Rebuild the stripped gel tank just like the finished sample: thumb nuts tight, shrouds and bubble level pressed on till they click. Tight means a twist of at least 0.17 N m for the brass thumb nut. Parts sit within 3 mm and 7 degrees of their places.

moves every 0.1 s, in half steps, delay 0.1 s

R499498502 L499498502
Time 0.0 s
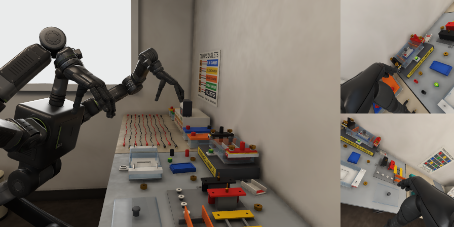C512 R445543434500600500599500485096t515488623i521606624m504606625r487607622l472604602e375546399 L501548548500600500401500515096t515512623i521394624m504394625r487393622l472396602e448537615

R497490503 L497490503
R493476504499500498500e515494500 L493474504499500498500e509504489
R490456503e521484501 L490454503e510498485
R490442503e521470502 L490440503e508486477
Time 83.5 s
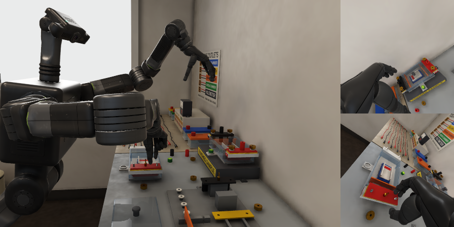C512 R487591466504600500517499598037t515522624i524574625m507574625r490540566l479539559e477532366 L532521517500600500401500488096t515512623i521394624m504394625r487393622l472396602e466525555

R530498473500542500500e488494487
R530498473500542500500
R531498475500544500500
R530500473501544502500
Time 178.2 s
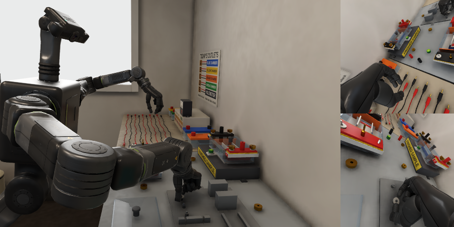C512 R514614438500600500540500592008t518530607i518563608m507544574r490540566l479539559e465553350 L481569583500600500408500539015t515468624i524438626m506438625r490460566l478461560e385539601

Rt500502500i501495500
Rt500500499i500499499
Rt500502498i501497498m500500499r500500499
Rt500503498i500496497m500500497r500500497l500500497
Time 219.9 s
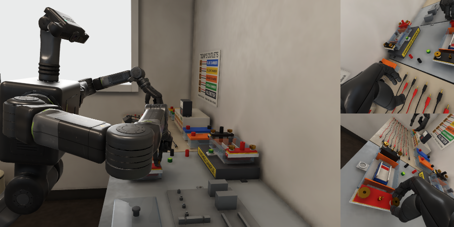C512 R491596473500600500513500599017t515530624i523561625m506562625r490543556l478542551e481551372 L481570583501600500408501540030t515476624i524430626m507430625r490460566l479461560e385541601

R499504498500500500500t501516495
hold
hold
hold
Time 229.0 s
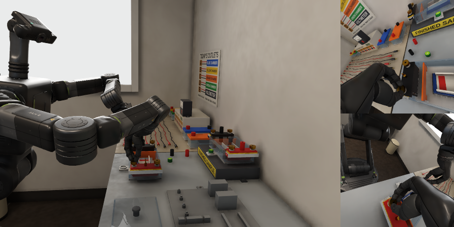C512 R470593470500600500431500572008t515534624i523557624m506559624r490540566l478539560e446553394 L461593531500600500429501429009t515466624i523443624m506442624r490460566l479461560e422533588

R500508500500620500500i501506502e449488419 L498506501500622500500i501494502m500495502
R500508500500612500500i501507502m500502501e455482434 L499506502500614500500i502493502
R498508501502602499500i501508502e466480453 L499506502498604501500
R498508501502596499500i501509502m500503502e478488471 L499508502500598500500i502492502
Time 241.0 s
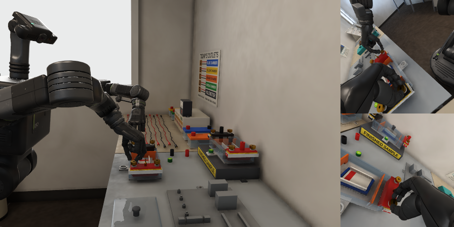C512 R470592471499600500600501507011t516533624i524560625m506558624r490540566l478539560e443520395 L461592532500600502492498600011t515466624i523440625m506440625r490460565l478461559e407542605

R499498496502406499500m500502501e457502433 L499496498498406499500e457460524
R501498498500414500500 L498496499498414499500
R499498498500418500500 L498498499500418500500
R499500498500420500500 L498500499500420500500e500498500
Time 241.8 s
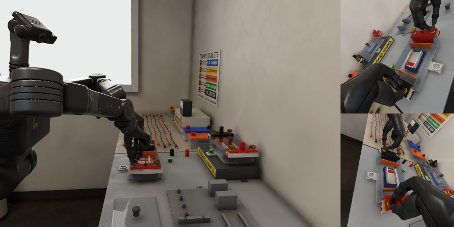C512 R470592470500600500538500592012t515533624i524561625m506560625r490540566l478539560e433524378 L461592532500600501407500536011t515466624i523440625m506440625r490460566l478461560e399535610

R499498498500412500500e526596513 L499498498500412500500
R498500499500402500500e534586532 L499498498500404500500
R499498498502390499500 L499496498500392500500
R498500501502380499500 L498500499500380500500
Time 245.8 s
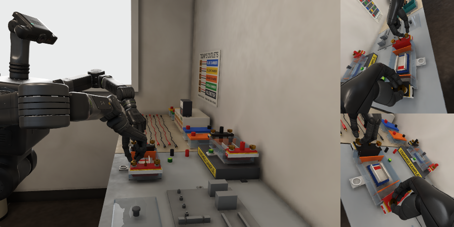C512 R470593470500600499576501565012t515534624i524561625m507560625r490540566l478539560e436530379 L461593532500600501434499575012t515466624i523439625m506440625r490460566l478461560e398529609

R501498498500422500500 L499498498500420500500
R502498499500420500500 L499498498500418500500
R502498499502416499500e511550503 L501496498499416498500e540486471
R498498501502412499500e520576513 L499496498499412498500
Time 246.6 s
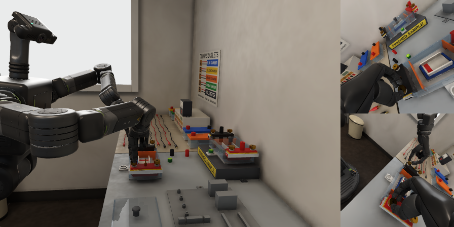C512 R470593470500600500470500596012t515534624i524561625m507560625r490540566l478539560e439544381 L461592532500600500405500469012t515466624i523439625m506440625r490460566l478461560e411522598

R499498502502376499500 L498498499500376500500
R499498502500410500500 L496500499501410502500e550506432
R498496501499454498500 L496500499501454502500
hold
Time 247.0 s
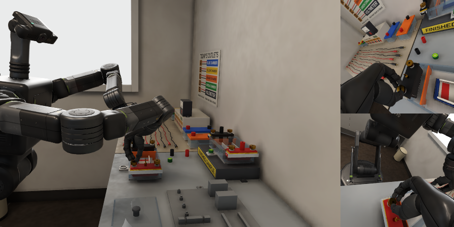C512 R470593471499600501416499555012t515534624i524561625m507560625r490540566l478539560e448547398 L462593531500600500446500416012t515466624i523439625m506440625r490460566l478461560e424521582

R496498499
hold
hold
hold
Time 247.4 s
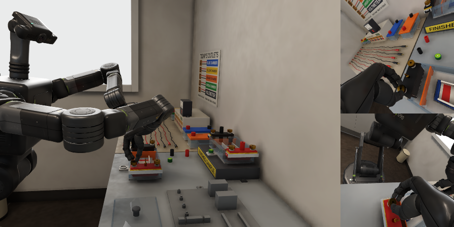C512 R470592470500600500415500553012t515534624i524561625m507560625r490540566l478539560e448547399 L461592531500600500448500414012t515466624i523439625m506440625r490460566l478461560e425521580

R500500500 L498500501
L498500501
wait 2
R498506501 L498506501
R498512501500508500500 L501512502500508500500
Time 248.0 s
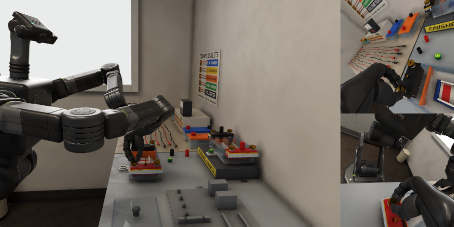C512 R470593470500600500415500553012t515534624i524561625m507560625r490540566l478539560e448547399 L461593531500600500448500414012t515466624i523439625m506440625r490460566l478461560e425521580

R498512501500546500500e483502461 L501510502500546500500
R499510498500592500500e465496425 L498510501500590500500
R501508498498620501500m500503502e451492404 L498508499500620500500m500497502
R501508498498624501500e446488409 L496508499501624502500m500496503
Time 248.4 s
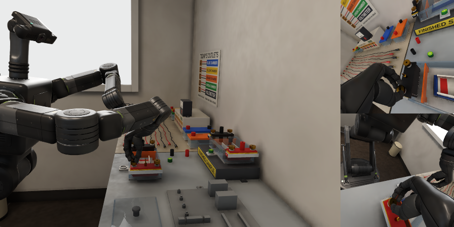C512 R470594471500600500433500574011t515533624i524561625m507558623r490540566l478539560e445547392 L462594532500600500427500431011t515467624i523439625m506443623r490460566l478461560e421521586

R499508498500616500500m499503503e450476424 L496506501501616502500t499500500
R499508498502604499500e458466443 L497506503500604500500m501495504
R499508498502594499500m499504504e469464461 L499508502498596501500m501494504e434508555
R499508498501586502500m500505504 L499508502498588501500m501493504e448500537
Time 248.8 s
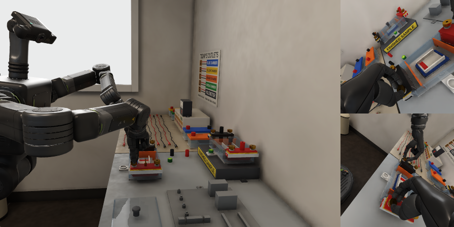C512 R470594471500600500494500600011t515533624i524561625m506558623r490540566l478539560e436542378 L461594531500600501400500492010t516466624i523439625m506443623r490460566l478461560e407523601

R499510498499582502500m500506504 L499508502499584502500m501492504e463496523
R498510499499580502500m501507504e501480502 L499508502501580502500m501491505
R498510499501576502500t501500500e507486511 L501508502500576500500m501490505
R498510499501574502500m501508504 L502508499498572501500t499501500e499536511
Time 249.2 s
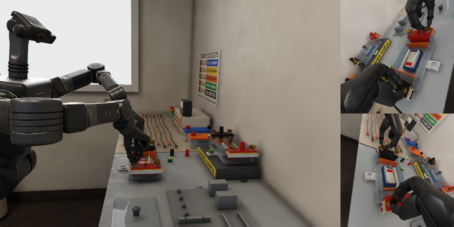C512 R470593471500600500554500584011t515533624i524561625m506558624r490540566l478539560e434537376 L461594532500600501415499553010t515467624i523439625m506443623r490460566l478461560e399522607

R499510498501572502500 L502508499498570501500m501489505e504562514
R500510500499578502500m500508504 L502508501498576501500m501488506e511580511
R500512500499586502500 L502508501500586500500m501487506e525588499
R499512498499594502500 L502508499501594502500m501486506e543586482
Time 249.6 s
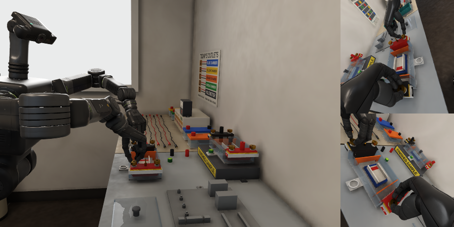C512 R470593471500600501587499549011t515533624i524561625m506559625r490540566l478539560e437535380 L461593532501600501449500586011t515467624i523439625m506443624r490460566l478461560e399530609

R499512498499608502500 L502510499501608502500t500499500m500486506e562566462
R499512498499618502500m500508504 L501510498501620502500m500486506e576540444
R498512499499626502500t499500500e548490622 L501510498501628502500m500485506e584522429
R498512499499622502500e532458618 L501508496501622504500e586514419
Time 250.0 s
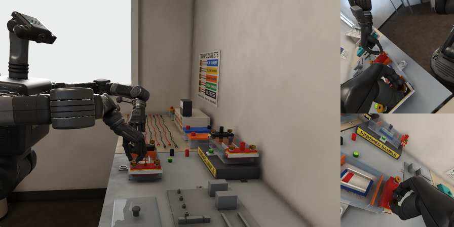C512 R470593471501600501599500483012t516533624i524561625m506560625r490540566l478539560e447534396 L462593532501600501514499599011t515467624i523439625m506442625r490460566l478461560e409542603

R497506497499584502500e514448583 L499504496501586504500m501485505e556506441
R497500497499536502500e500456539 L499498496501536502500m501484505
R495498495501470502500m501506503 L497496497500470500500
R495500495501416502500 L495498495502416499500i500502500m501486505
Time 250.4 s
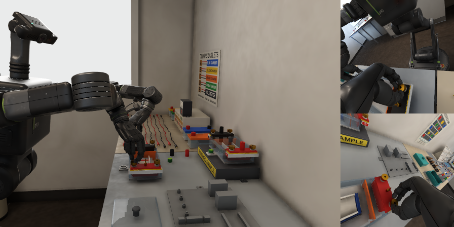C512 R470593471500600500574500433012t515533624i524561625m506561626r490540566l478539560e450525412 L462593532500600500566500575013t515466624i524438625m506440625r490460566l478461560e420543593

R496500495502384499500m501500500 L495500497502384499500i500501500m500498501e424490572
R497496497502378499500m500495497 L496498499500376500500m499510497
R497496497501384498500m499494497 L498498499498384499500m499512495
R499496498501392498500 L498496499498394499500m500509496e440474539
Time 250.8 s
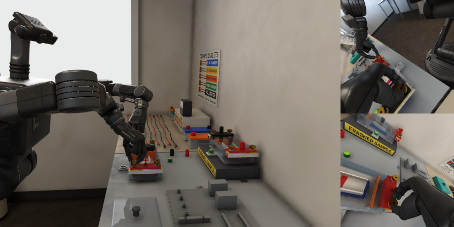C512 R470593471499600500600501490014t515533624i524561625m507565627r490540566l478539560e445525396 L462593532500600501507499600016t515467624i524440625m507430629r490460566l478461560e408542604

R499498498502402499500 L497496497499404498500
R499498498500408500500 L498498499500408500500
R499498498500414500500e469504457 L497498497500414500500m500501500
R499498498502416499500 L498498499498416501500
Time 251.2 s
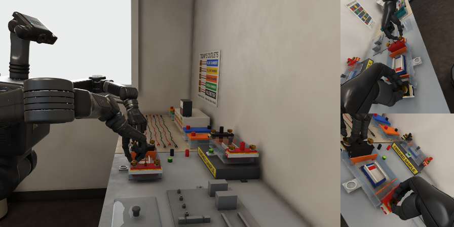C512 R470593470500600499588501548012t515533624i524561625m506561625r490540566l478539560e436528380 L462593532500600501450499587012t514467624i524440625m507439625r490460566l478461560e398536610

R500498500502418501500m500499500 L498498499499418498500
R502498499502422499500 L498500501499420498500
R502498499502420499500 L502498499499418498500
R500498500502414499500e517558508 L502498499500414500500
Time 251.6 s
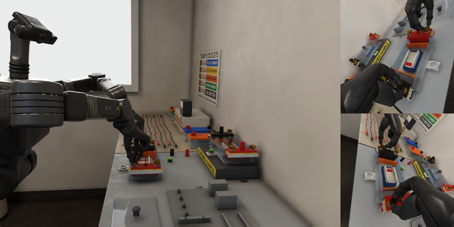C512 R470593470499600500544501590012t515533624i524561625m506560625r490540566l478539560e434530377 L461593532500600501410500543012t515466624i524440625m507440625r490460566l478461560e399534610

R498498501502410499500 L499498498500410500500
R498500499500400500500 L499498496500400500500
R498500499499390498500 L499498498500390500500
R498498501500380500500e552524583 L499498498500380500500e589494409
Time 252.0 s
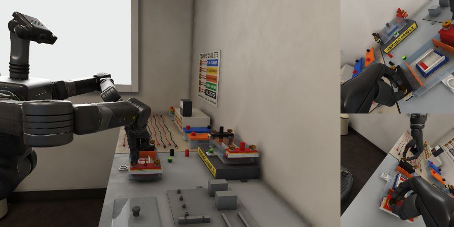C512 R470593470500600500487500599012t515533624i524561625m506560625r490540566l478539560e438539380 L462593532500600500401500484012t515466624i524440625m507440625r490460566l478461560e410533602

R497498503500372500500 L498500499500374500500e582470397
R499502502500394500500 L498502499502394499500e562464408
R498510501500438500500 L498508501502438501500
R498512499499498498500 L496512501501498502500
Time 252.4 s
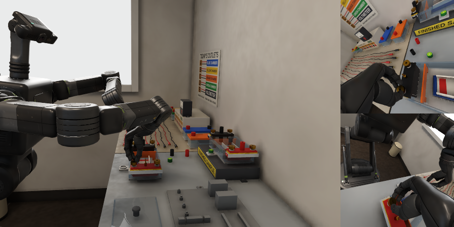C512 R470593470500600500426500567012t515533624i524561625m506560625r490540566l478539560e448543397 L462593531501600499434500425012t515466624i524440625m507440625r490460566l478461560e424529585

R497510497498562499500e478500448 L494510502501560502500
R499510496498606499500m501503502e458494414 L494510500501604502500e445496573
R499510496498624501500t501500500e447486405 L496508499501624502500m500498502e423500591
R499510496498622501500e446476415 L496508501501624502500t499501500e415508592
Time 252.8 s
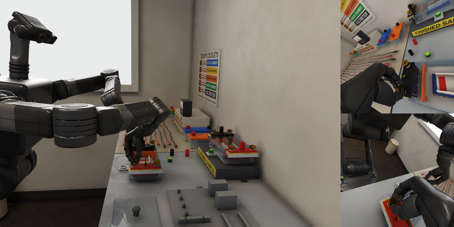C512 R470594471500600500438500579011t514533624i524561625m506558624r490540566l478539560e445543391 L462594531501600501423501437010t516466624i524440625m506442624r490460566l478461560e421528589

R499508496500612500500t502501500m500504503e453456436 L497508503501614502500m500497503e414518581
R498510499500602500500e462428461 L497508503501602502500m500496503e426516564
R497510497500592500500t502501500m500505503e471418479 L497508503499592502500e437510548
R495510497501582502500t502501500m500506504 L497508503499582502500t498502501m500494504
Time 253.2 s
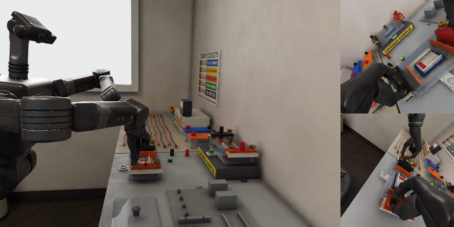C512 R470594471501600500508500600011t514533624i524561625m506558624r490540566l478539560e436534379 L462594531500600501400500506010t516466624i524440625m506443624r490460566l478461560e406529604

R496510499501574502500 L499508504498574501500
R496510499501574502500m500506504 L499510502500574500500t497502501m501493504
R496510499501576502500m500507504 L499510504500576500500m501492504
R496510499501578502500 L501510504500580500500m501491504
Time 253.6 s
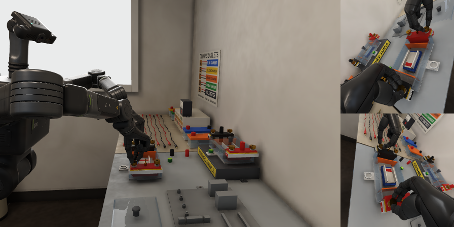C512 R470594470500600500551500586011t515533624i524561625m506558624r490540566l478539560e434524378 L461593531500600501413500549010t516466625i524440625m506443624r490460566l478461560e399530609

R496510501500580500500m500507504 L503510503498582501500e509544502
R498510501500586500500e535494551 L502508501498586501500t500501500m501490505e520568497
R498510501501594502500m501507505e542490569 L502508501499592502500t501500499e537578484
R498510501501602502500t501500500m501508505e547488589 L502508499499602502500m501489505
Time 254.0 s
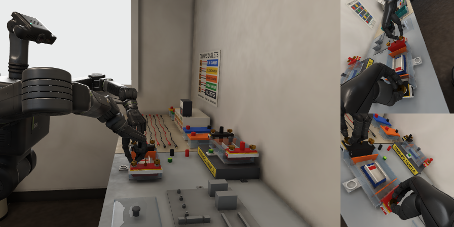C512 R470593470501600500590499543011t515534624i524561625m506559624r490540566l478539560e438523384 L461593532501600501455499589011t513468625i524440625m506443624r490460566l478461560e400536610

R498512501501612502500e551492604 L502510499499614502500t501499500m501488505
R498512499501622502500t499500500e546500616 L501510498500624500500
R498512499501626502500m500508504e541510611 L501510498500628500500m500488505
R496512499501606502500e529512590 L501510498501608502500m500488505
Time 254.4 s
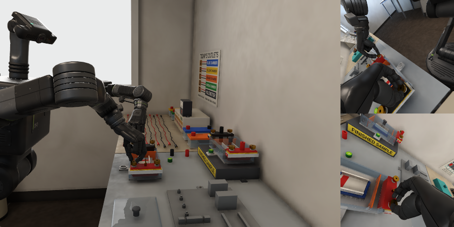C512 R470593471500600500596500473011t516534624i524561625m507560625r490540566l478539560e446521402 L462593532500600501524499597012t514467625i524440625m506442625r490460566l478461560e411544602

R494512500500564500500e516510552 L499510498501564502500m500487505
Rm500507503
L499510498500504500500m501486505
Rm500506503
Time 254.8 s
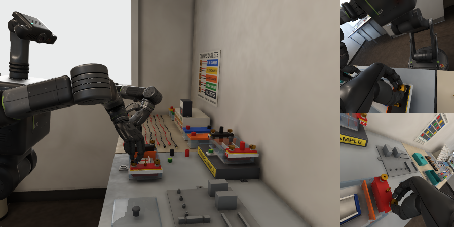C512 R470593471501600499573499432012t515534624i524561625m507561626r490540566l478539560e450522414 L462593532500600500567500574011t514467625i524440625m506441625r490460566l478461560e420545593

hold
Lm501486505
R497512497m500504503 L497508497i500501500
R497506497 L497504497
